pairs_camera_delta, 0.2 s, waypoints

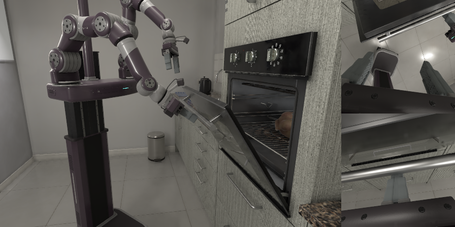R 90 19 821, 80 54 25, 15 23 -96, 0. L 13 -229 1058, 12 99 -5, -41 1 -91, 94. Camera 1310, -1 -97 -23

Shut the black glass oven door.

R: position x=+34 y=-26 z=-2 rotation rx=+0.0 ry=+0.1 rz=-0.3 | L: position x=+1 y=+0 z=+0
